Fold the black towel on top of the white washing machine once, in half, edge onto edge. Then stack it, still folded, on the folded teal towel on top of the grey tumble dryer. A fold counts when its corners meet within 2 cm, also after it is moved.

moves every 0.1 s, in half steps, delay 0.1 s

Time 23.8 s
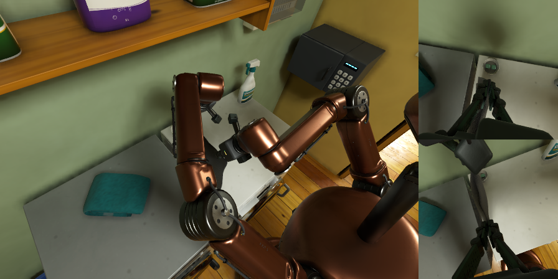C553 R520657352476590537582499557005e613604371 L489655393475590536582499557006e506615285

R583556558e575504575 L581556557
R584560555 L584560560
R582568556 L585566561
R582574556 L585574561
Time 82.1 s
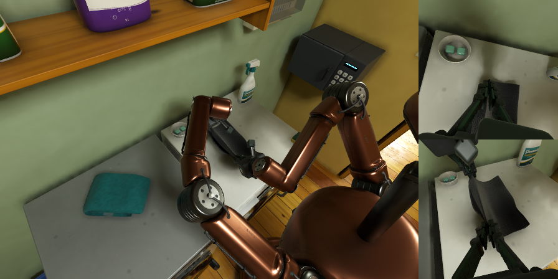C553 R542690367481576562587484546006e618607381 L510690414491589544585484551005e501635299

L482506488491500515500
R502500499 L481502489491500515529
L481498489489500517500
L481496489491500515533
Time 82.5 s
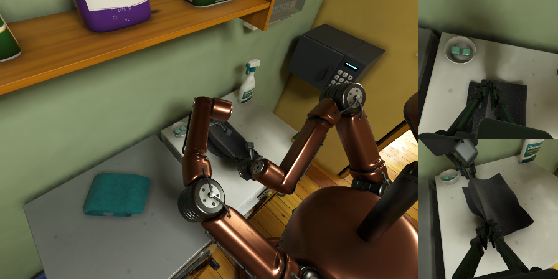C553 R541692367480576562587485546006e617608381 L508692412485590541586491551017e502634299

L481494489493500512500
L483494489495500508529
L486496493
hold
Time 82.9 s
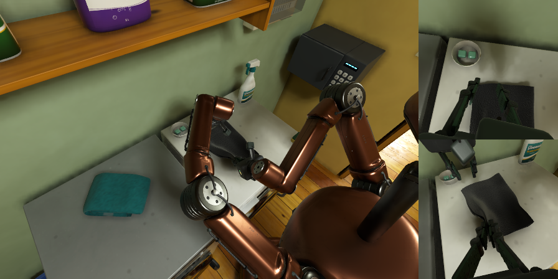C553 R541692367480576562587485547006e617608381 L505691411479590537586499551052e504632300

hold
hold
hold
R496512493 L499508491502496499500
R492524488 L498516482504490495500
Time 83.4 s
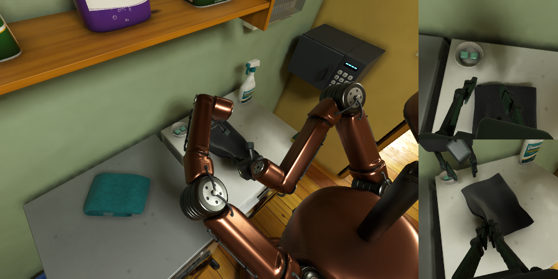C553 R541692367480576562587485546006e617608381 L503691410478590537586500551063e504632300

R488538482e472512487 L494524473506486494500
R486544478e469514485 L491530468507484493500
R486546478 L491528468506484494500
R487542480498498501500 L494526468505486492500
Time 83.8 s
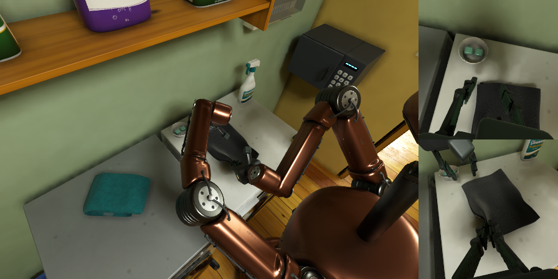C553 R539697364480576562587485546006e613610379 L502695406478590538582496557063e501633297

R491530487 L496518479504490495500
hold
hold
R502502499
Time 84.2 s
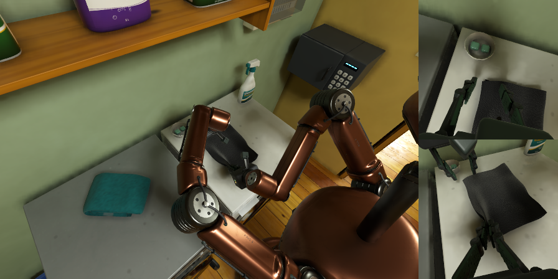C553 R537702362480576561587485547006e609612378 L501698403478590539579493561063e499633293

hold
hold
hold
L505506504498494501500
L508514509498488501500
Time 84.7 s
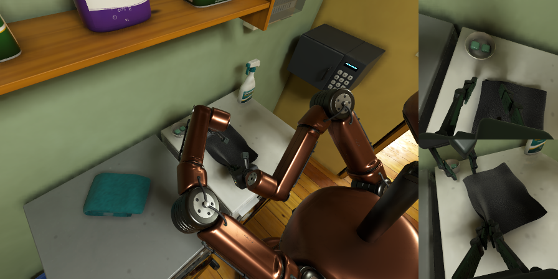C553 R537702362480576561587485547006e609613378 L501698403478590539579493561063e498633292

L509522511497486499500
L509526511499486498500
L506526506
L504526502502496499500
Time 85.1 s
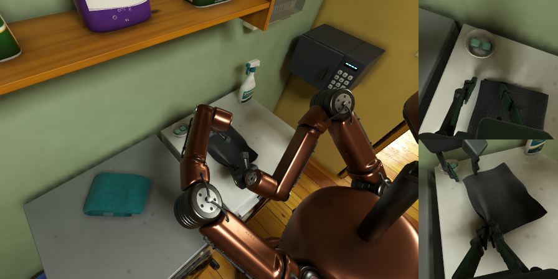C553 R538702362480576561587485547006e609613378 L503701404476590536575493566063e500634296

L502520499
hold
hold
hold
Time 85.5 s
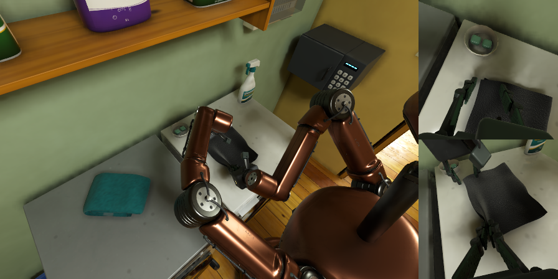C553 R537702362480576561587485547006e609613378 L503704405476590537573492567063e500635296

hold
L500504500501500497500
L500504500502500496500e499496496
L503504501504500495500e497500495
L505502504503500498492
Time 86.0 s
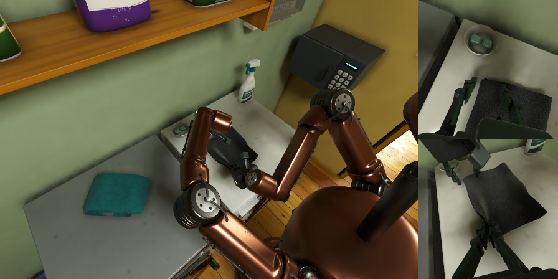C553 R538702362480576561587485547006e609613378 L503704405477590537573491567063e499635296

L509502506503500498500
L510502508502500496485
L511502510504500495500
L510502508504500495490
